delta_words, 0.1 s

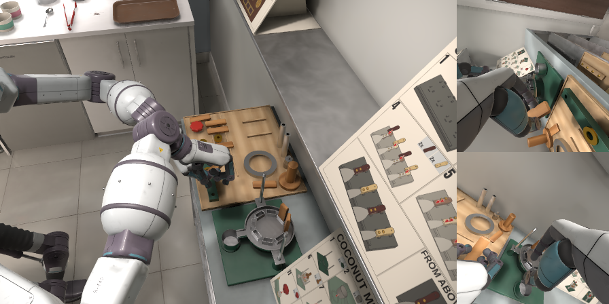R -19 804 584, 12 99 -10, 98 -10 14, 14, tips 22 34 153, 23 82 155, 9 54 92. L -41 893 701, 77 62 17, -22 0 98, 21, tips 21 -38 153, 30 -79 155, 6 -80 155. Base. Camera 1027, 1 76 65, 100 -2 0

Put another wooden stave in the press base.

R left 12 down 4 away 7 tipnear 1 cw 2 close 1t500500500i500500500m500500500 L left 3 up 7 near 39 tipaway 3 tipright 17 close 15t501488497i500508498m500504499 B500500500
